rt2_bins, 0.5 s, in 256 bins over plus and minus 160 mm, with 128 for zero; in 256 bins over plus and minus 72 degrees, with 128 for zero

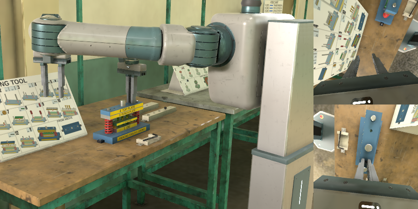R 633 -8 146, 0 0 -100, 99 16 0, 12. L 638 385 229, 0 0 -100, -84 -54 0, 49. Base. Camera -672 1211 579, 66 -71 -24, -72 -69 3

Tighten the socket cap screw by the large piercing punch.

0 128 128 128 128 128 129 202 128 128 128 128 128 128 157 128 128 128
